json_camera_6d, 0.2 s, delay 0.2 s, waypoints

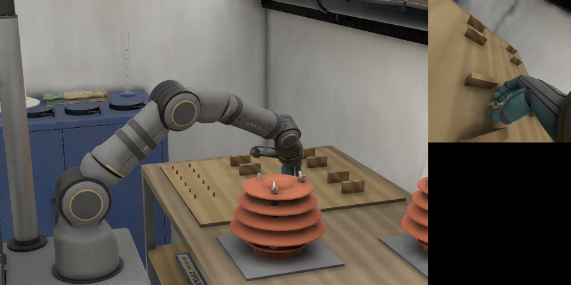R 198 124 1714, 1 96 29, 40 -27 87, 24, tips 13 20 104, 20 57 105, 6 56 105. Base. Camera 628, -1 -96 -28
{"arm": {"position": [0.198, 0.124, 1.714], "rotation": [-0.914, -0.103, 0.391, 0.405, -0.266, 0.875], "gripper": 0.024, "thumb": [0.013, 0.020, 0.104], "index": [0.020, 0.057, 0.105], "middle": [0.006, 0.056, 0.105]}, "base": [0.000, 0.000, 0.000]}

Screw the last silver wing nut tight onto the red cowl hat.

{"arm": {"position": [0.197, 0.123, 1.714], "rotation": [-0.913, -0.108, 0.392, 0.407, -0.268, 0.873], "gripper": 0.013, "thumb": [0.013, 0.026, 0.104], "index": [0.020, 0.052, 0.105], "middle": [0.006, 0.048, 0.105]}, "base": [0.000, 0.000, 0.000]}
